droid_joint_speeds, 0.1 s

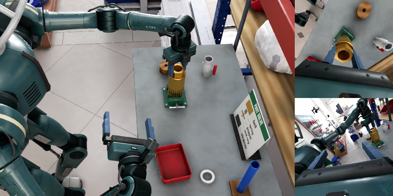R joints 35 38 2 102 -53 89 -23, 416 -195 316, -5 100 -7, 92 2 -38, 110. L joints 82 11 -59 52 -115 108 154, 600 120 161, -1 1 -100, 88 48 0, 46. Torso joints 402. Camera 432 -702 1071, 4 61 -79, 100 -6 1

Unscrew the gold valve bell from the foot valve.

[0.00, 0.00, 0.00, 0.00, 0.00, 0.00, 0.00, 0.00, -0.01, 0.01, 0.00, 0.03, 0.00, 0.01, 0.05, 0.68, 0.000]
